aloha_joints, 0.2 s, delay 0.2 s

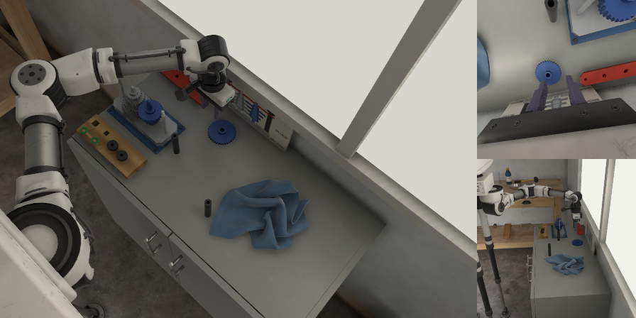R joints -63 89 90 100 -89 -90 -36, 745 124 112, 0 0 -100, 0 100 0, 37. Torso joints 659. Base. Camera 292 -294 1081, 37 25 -90, 67 -73 7
[-1.108, 1.556, 1.570, 1.737, -1.550, -1.573, -0.631, 0.34, 0.659, 0.000, 0.000, 0.000]

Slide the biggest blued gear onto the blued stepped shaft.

[-1.027, 1.500, 1.651, 1.688, -1.482, -1.496, -0.682, 0.34, 0.658, 0.000, 0.000, 0.000]
